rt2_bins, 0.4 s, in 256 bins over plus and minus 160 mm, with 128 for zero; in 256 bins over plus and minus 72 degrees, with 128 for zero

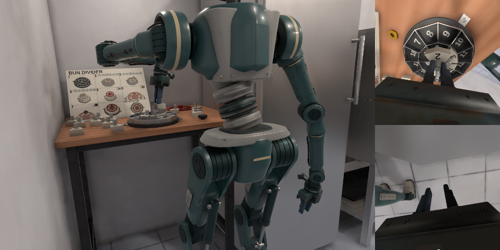R 77 -428 442, 24 2 -97, 7 -100 0, 30. L 458 162 981, -6 18 -98, -96 -29 0, 15. Base. Camera -743 468 1131, 91 -35 -22, -36 -93 -4

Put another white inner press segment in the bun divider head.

0 128 128 128 128 128 128 185 128 128 120 128 128 128 235 128 128 128
